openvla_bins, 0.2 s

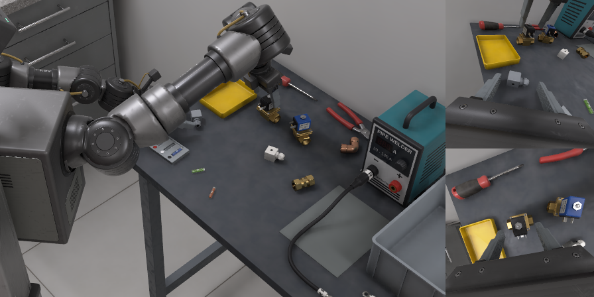R 117 -141 1956, 21 55 81, 63 55 -54, 65. L -95 -91 1964, 86 22 46, 19 70 -69, 75. Camera 1360, 2 -71 -71

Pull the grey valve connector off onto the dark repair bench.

122 115 105 128 128 128 150 115 116 109 128 128 128 175
